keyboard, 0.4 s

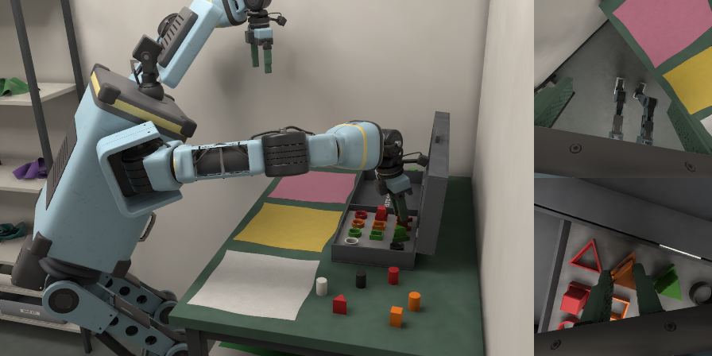R 320 641 1299, 25 97 5, 22 -1 -98, 24. L -33 325 1763, 0 100 0, 34 0 -94, 110. Base. Camera 718, -2 37 93, 100 5 0

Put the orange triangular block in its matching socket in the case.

R> f11 s1 x6
